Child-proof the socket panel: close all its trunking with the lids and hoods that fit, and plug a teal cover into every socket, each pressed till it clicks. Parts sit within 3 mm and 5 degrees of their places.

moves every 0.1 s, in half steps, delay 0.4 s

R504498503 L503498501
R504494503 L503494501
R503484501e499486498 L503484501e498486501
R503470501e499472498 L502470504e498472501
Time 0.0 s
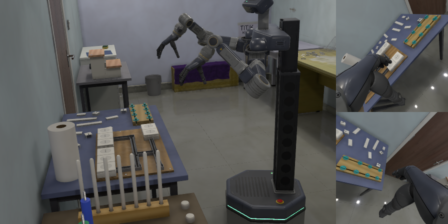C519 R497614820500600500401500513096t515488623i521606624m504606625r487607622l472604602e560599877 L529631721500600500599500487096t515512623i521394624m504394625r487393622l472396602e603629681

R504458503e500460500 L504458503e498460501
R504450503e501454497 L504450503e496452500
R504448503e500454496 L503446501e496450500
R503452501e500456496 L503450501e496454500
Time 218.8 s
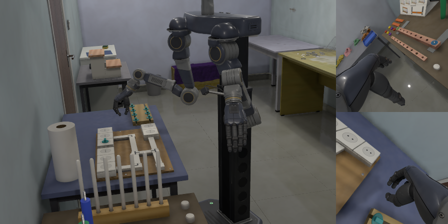C519 R431678758500600500402500481018t515530624i524564626m506563626r490540566l479539559e524656746 L552646560500600500508500600096t515512623i521394624m504394625r487393622l472396602e583649633

R518500604502502499500
R518500600500504500500
R516502592e464498537
R512510563
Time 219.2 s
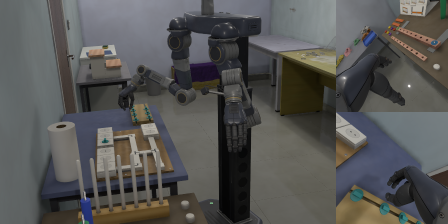C519 R435678781499600500401499483018t515530624i524564626m506563626r490540566l479539559e516656748 L552646561500600500508500600096t515512623i521394624m504394625r487393622l472396602e583649633

R506516532
R502512510
hold
hold
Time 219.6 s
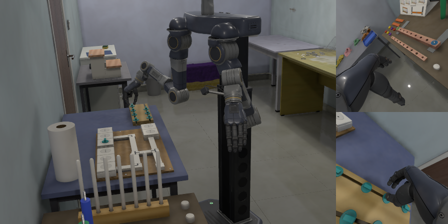C519 R438678801499600500401499485018t515530624i524564626m506563626r490540566l479539559e508656755 L552646561500600500508500600096t515512623i521394624m504394625r487393622l472396602e583649633

hold
R503512501500498500500
R502526499499496498500
R502532499499496498500
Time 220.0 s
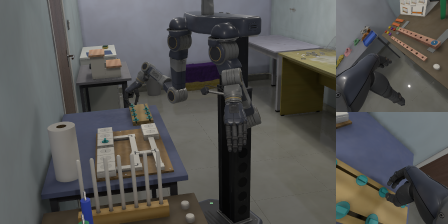C519 R439681804500600500401500485018t515530624i524564626m506563626r490540566l479539559e508656755 L552645561500600500508500600096t515512623i521394624m504394625r487393622l472396602e583649633

R500528500
R501520502500498500500
R503514501
hold
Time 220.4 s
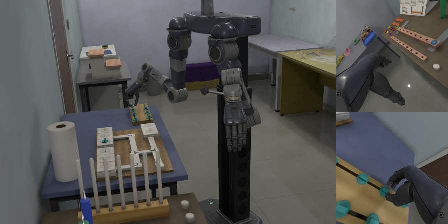C519 R439684803500600500401500483018t515530624i524564626m506563626r490540566l479539559e509656754 L552645561500600500508500600096t515512623i521394624m504394625r487393622l472396602e583649633

hold
hold
Rt500504500i500495500m500496500
Rt500505500m500495500
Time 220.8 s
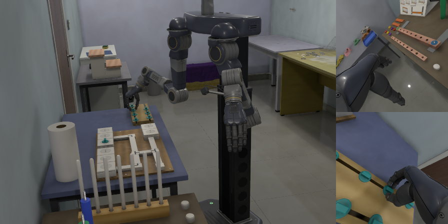C519 R439688803500600500402500482018t515530624i524564626m506563625r490540566l479539559e509656754 L552645561500600500508500600096t515512623i521394624m504394625r487393622l472396602e583649633

Rt500505500i500494500m500495500
Rt500505500i500499500m500495500
Rt500503500m500495500
Rt501506498i499496498m500497498
Rt501509496i499494498m499496497r500500497l500500498
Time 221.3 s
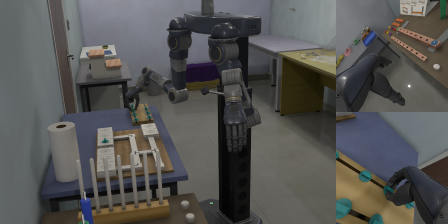C519 R439688803500600500402500482011t515533624i524560626m506559625r490540566l479539559e509656754 L552646561500600500508500600096t515512623i521394624m504394625r487393622l472396602e583649633

Rt501512496i499493498m499495497
Rt501512497m499494498r500500497l500500497
Rt501513496i499493498r500500497
Rt501514495i498493498m500493497r500500497l501501498
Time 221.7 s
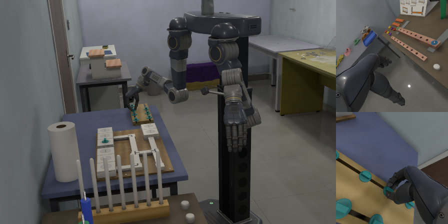C519 R439688803500600500402500482008t515535625i524558625m507557626r490540566l479539559e509656754 L552646561500600500508500600096t515512623i521394624m504394625r487393622l472396602e583649633

R501498502r500500497l501501498
R501482502t501513496r500500497l501501498
R499462498i499493498l500500498
R494444483r500501497l500500498
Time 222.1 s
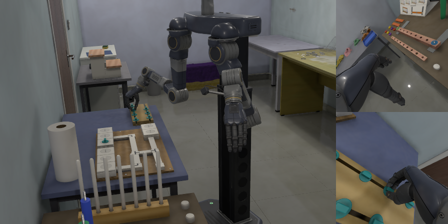C519 R439688803501600500402501482007t515536624i524557625m506557625r490540562l478540556e509656754 L552646561500600500508500600096t515512623i521394624m504394625r487393622l472396602e583649633

R489434461
R481450436
R474474415m499494498r500501499l500501499
R469490406
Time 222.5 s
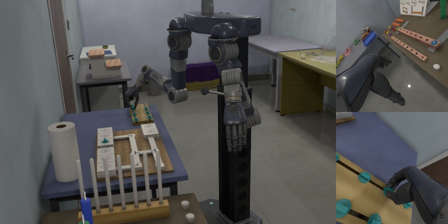C519 R439683803501600500402501482007t515535624i524557626m506557625r490540559l479540553e508656755 L552645561500600500508500600096t515512623i521394624m504394625r487393622l472396602e583649633

R469496406r500501499l500501499
R469498406m500494497r499501499
R469500406
R469500406501502502500
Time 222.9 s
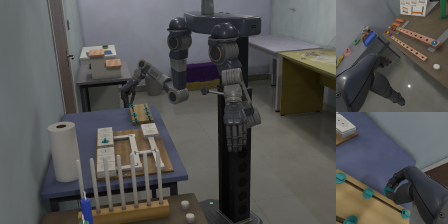C519 R433674787501600500402501482007t515535624i524557626m506557625r490541557l478541552e511656751 L552645561500600500508500600096t515512623i521394624m504394625r487393622l472396602e583649633

R469500406
R471498405
R469498406
R469500406
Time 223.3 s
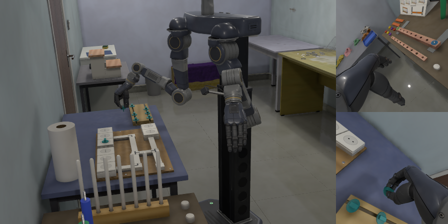C519 R426674766501600500402501482007t515535624i524557626m506557625r490542556l478542551e515657750 L552646561500600500508500600096t515512623i521394624m504394625r487393622l472396602e583649633

R470500408
R472500407
R472500407
R473504413
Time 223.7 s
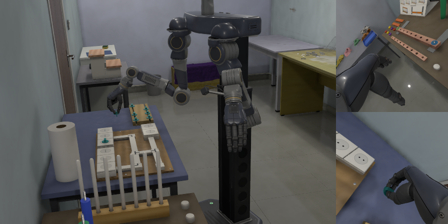C519 R419674745500600501401500483007t515535624i524557626m506557625r490542556l478542551e512656751 L552646561500600500508500600096t515512623i521394624m504394625r487393622l472396602e583649633

R474510426
R485520454e475496503
R496524482
R499516498t501513496r500501500
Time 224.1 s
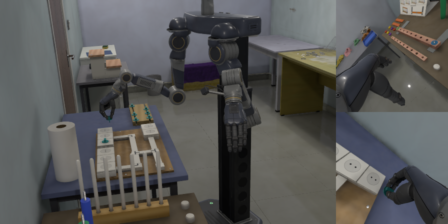C519 R412674725500600501401500483007t515535624i524557626m506557625r490542556l478542551e503656752 L552646561500600500508500600096t515512623i521394624m504394625r487393622l472396602e583649633

hold
hold
hold
R503502501
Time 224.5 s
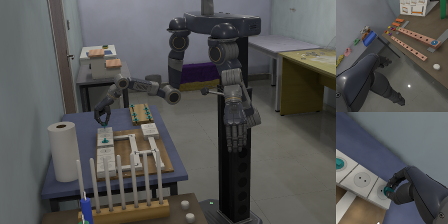C519 R409678716500600501401500483007t515535624i524557626m506557625r490542556l478542551e500655753 L552646560500600500508500600096t515512623i521394624m504394625r487393622l472396602e583650633

R504506498497500499500
R502508499
R501510502
R501512502
R503510501
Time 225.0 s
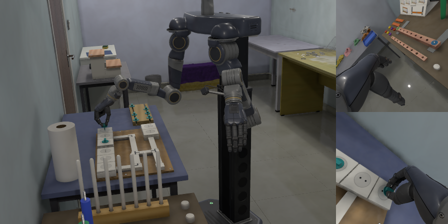C519 R409679716500600500401500483007t515535624i524557626m506557625r490543556l478542551e500655753 L552646560500600500508500600096t515512623i521394624m504394625r487393622l472396602e583649633

R503506501
Rt501515495i498493497
Rt501517494i498492497m500493497
Rt501518494i498491497m500492497
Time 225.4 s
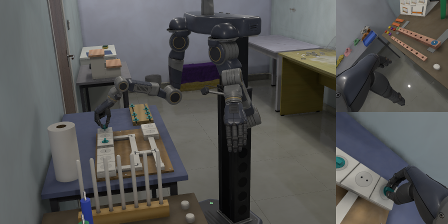C519 R409681715500600499401500483007t515535624i524557626m506557625r490543556l478542551e501655753 L552646561500600500508500600096t515512623i521394624m504394625r487393622l472396602e583649633

R501504502
R501510502
R503518501
R504524503
R504530503
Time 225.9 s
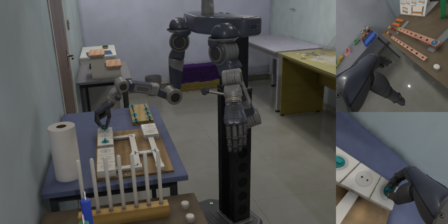C519 R409682715500600499401500483006t515535624i523557626m507557625r490543556l478542551e501655753 L552646561500600500508500600096t515512623i521394624m504394625r487393622l472396602e583649633

R503536501
R503538501
R503542501
R501544502
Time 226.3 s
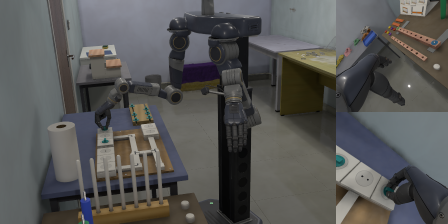C519 R409683715500600499401500483006t514535625i523556626m507556625r490543556l478542551e502656752 L552646561500600500508500600096t515512623i521394624m504394625r487393622l472396602e583649633

hold
R503542501
R503530501
R503514501
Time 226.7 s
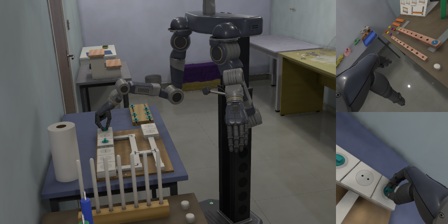C519 R409684715499600499401498483006t514535624i523556626m507556625r490543556l478542551e502655752 L553646561500600500508500600096t515512623i521394624m504394625r487393622l472396602e583649633

R503502501
R503494501
R503492501t503519493m499492496
R503492501t502516494i499493497m499493496
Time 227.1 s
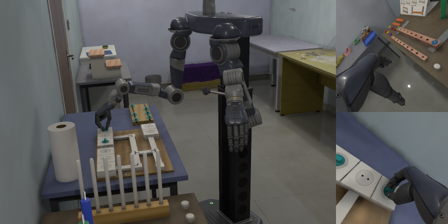C519 R409684715500600499401500483006t514535624i523556626m507556625r490543556l478542551e502656752 L553646561500600500508500600096t515512623i521394624m504394625r487393622l472396602e583650633

Rt502518494i499492497
Ri498491497m499492496
Rt501514496i499493498m499493497
R502496499t500505499i499497499m500498499
